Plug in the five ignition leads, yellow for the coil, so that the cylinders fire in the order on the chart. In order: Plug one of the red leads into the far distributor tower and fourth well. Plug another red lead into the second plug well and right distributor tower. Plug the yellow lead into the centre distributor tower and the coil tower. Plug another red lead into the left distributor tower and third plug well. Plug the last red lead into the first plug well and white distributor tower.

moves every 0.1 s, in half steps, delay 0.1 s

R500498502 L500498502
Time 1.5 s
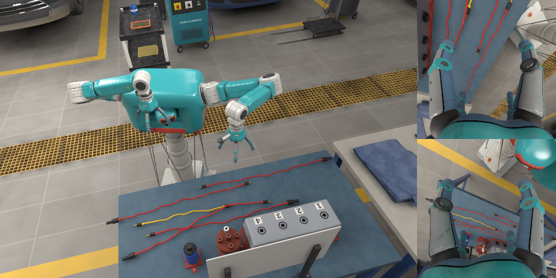C546 R422719494500600501599500490126t500427623i572500623m500572623r428500623e351677498 L518736460500600501401500510126t500573623i573500623m500427623r427500623e560694517

B500500502
B500500508
B500500517
B500500526
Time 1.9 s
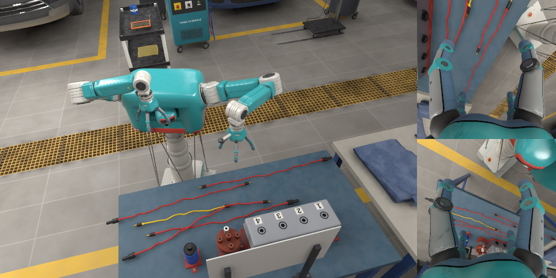C546 R423719494500600501600500491126t500427623i572500623m500572623r428500623e352677498 L519736461500600501400500509126t500573623i573500623m500427623r427500623e560694518

B500501533
L502496504 B500502540
B500503547
R502498500 B500504554
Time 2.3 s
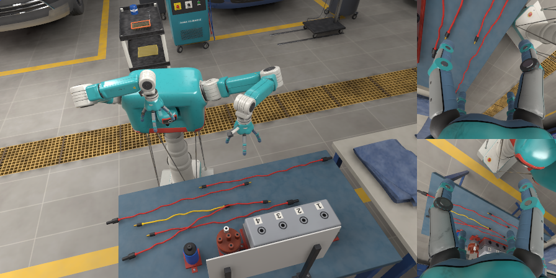C546 R429719494500600501600500501126t500427623i572500623m500572623r428500623e357677491 L528736472500600501400500499126t500573623i573500623m500427623r427500623e563694531

B500506559
B500508564
B500510568
R502498500 B500511572
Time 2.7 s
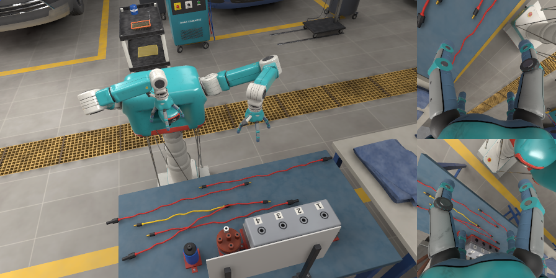C546 R439719495499600501599500517126t500427623i572500623m500572623r428500623e370677480 L540736489500600501401500483126t500573623i573500623m500427623r427500623e566694555

L500498502 B500514574
B500516576
B500519577
B500521577
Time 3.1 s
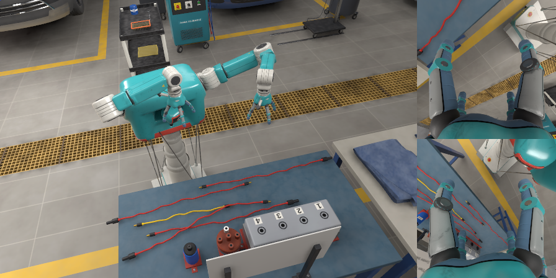C546 R455719500499600501591501542126t500427623i572500623m500572623r428500623e389677468 L554736520500600501409500458126t500573623i573500623m500427623r427500623e562694586

R500498500 B500524579
L500498502 B501527581
B503529582
B505531580
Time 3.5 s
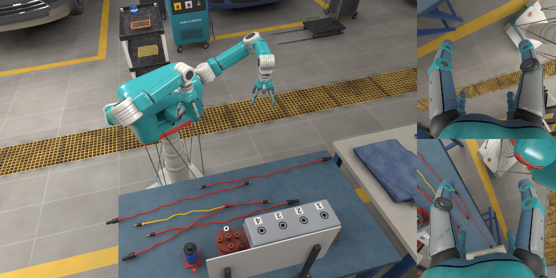C546 R465719506499600500581500559126t500427623i572500623m500572623r428500623e410677462 L558736546500600501419500441126t500573623i573500623m500427623r427500623e551694617

B506534566
L502498496 B506537551
B505538550
B505540547
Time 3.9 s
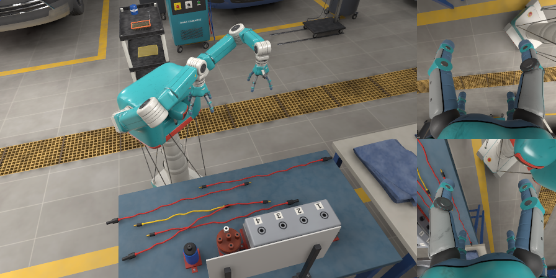C546 R479719517499600500561500580126t500427623i572500623m500572623r428500623e436677459 L557736582500600501439500420126t500573623i573500623m500427623r427500623e533694645

B504542539
B504544533
L500498498 B503546526
B502547518
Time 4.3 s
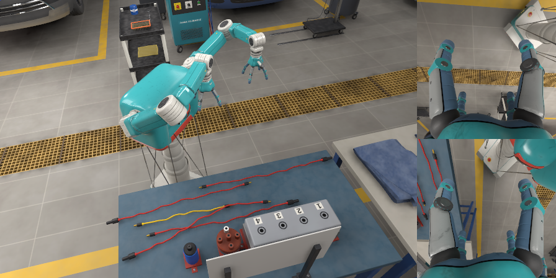C546 R486719525499600500547500588126t500427623i572500623m500572623r428500623e454677461 L553735602500600501453500411126t500573623i573500623m500427623r427500623e517694661

B501548516
B501549516
L496496502 B501550510
hold
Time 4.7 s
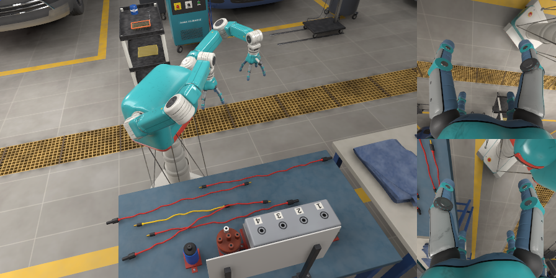C546 R489719528499600500541501591126t500427623i572500623m500572623r428500623e462677462 L550736609500600501459500409126t500573623i573500623m500427623r427500623e510694666

B506551494
B517551495
B531551486
L509502495 B543550480
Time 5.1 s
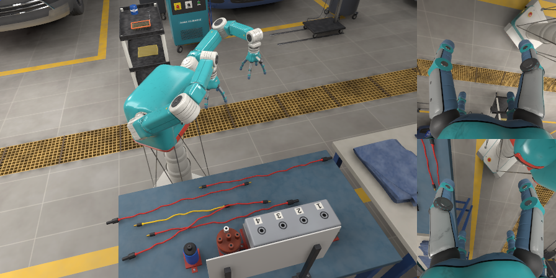C546 R493718528500600500538501592126t500427623i572500623m500572623r428500623e469677462 L553735610500600500462500408126t500573623i573500623m500427623r427500623e510694667

B552548478
L502498498 B557547478
B560546478
B560545478
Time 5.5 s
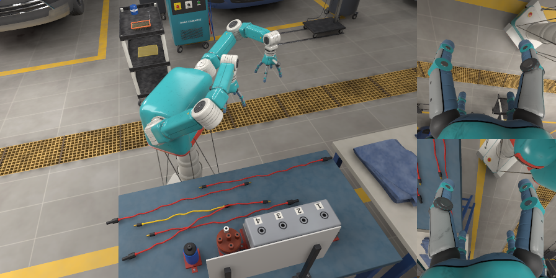C546 R516719519499600500538501592126t500427623i572500623m500572623r428500623e489677453 L576736601500600501462500408126t500573623i573500623m500427623r427500623e530694659

R500498498 B556545477
B549544477
L494496503 B539543477
B526543477
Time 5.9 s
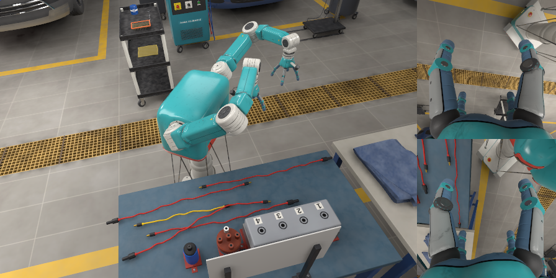C546 R536719511499600500538500592126t500427623i572500623m500572623r428500623e511677444 L595736593499600501462500408126t500573623i573500623m500427623r427500623e552694650

B512543476
B504543472
B500542470
B498541471
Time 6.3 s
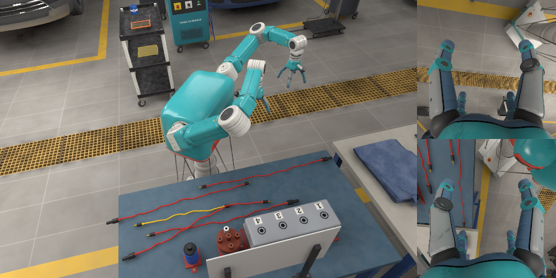C546 R541719506499600500541501591126t500427623i572500623m500572623r428500623e514677440 L603736586499600501458500409126t500573623i573500623m500427623r427500623e562694644

B498540467
R500498498 B498538468
L498498502 B498537456
B498536444
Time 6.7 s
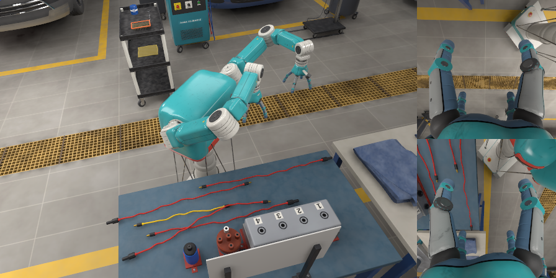C546 R536719500499600500553501585126t500427623i572500623m500572623r428500623e503677438 L609736571500600501447500415126t500573623i573500623m500427623r427500623e574694635

L499496494 B498534441
R500498500 B498532435
L500498500 B498530431
R498498498 B499527430
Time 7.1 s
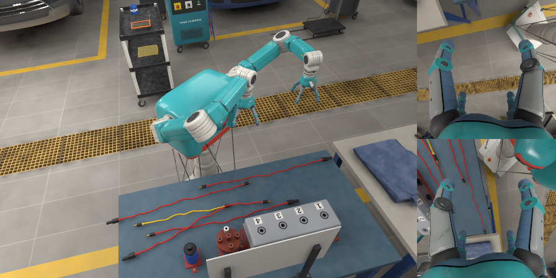C546 R529719491499600500567501574126t500427623i572500623m500572623r428500623e483677437 L613736548500600501433500426126t500573623i573500623m500427623r427500623e592694615

B500525428
B500523425
B500521425
B501518431
